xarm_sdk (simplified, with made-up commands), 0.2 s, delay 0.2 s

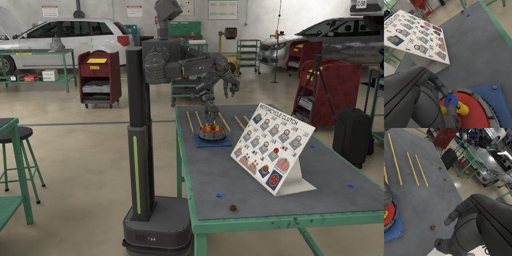R 455 -299 1138, 0 0 -100, 64 77 0, 15, tips 13 20 104, 13 58 105, 5 36 62, -8 34 55, -18 33 50. L 344 -201 965, -8 -4 -100, -66 75 2, 9, tips 15 -24 90, 15 -53 91, 5 -38 53, -9 -36 47, -18 -35 42. Base. Camera 525 -1947 1504, -15 94 -31, 99 15 0
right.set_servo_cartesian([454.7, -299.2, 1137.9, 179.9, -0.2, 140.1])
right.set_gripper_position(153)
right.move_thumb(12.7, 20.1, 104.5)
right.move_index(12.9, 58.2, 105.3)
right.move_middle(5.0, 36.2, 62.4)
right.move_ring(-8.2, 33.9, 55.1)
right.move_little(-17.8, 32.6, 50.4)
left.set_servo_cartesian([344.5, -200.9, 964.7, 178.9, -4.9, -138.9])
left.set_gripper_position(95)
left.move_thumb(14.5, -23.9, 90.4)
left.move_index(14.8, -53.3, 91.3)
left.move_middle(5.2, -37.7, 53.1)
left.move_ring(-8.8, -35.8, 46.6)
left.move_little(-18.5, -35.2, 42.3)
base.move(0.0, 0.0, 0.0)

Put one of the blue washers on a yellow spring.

right.set_servo_cartesian([454.7, -299.3, 1137.9, 179.9, -0.1, 140.1])
right.set_gripper_position(155)
right.move_thumb(13.2, 20.4, 104.4)
right.move_index(12.8, 58.1, 105.2)
right.move_ring(-8.2, 33.5, 55.3)
right.move_little(-17.6, 32.7, 50.5)
left.set_servo_cartesian([344.0, -199.9, 945.9, 178.3, -4.9, -138.9])
left.set_gripper_position(0)
left.move_thumb(15.2, -29.2, 88.1)
left.move_index(15.7, -47.8, 88.9)
left.move_middle(5.2, -37.7, 53.0)
left.move_ring(-9.0, -36.0, 46.4)
left.move_little(-18.2, -35.2, 42.3)
base.move(0.0, 0.1, 0.0)
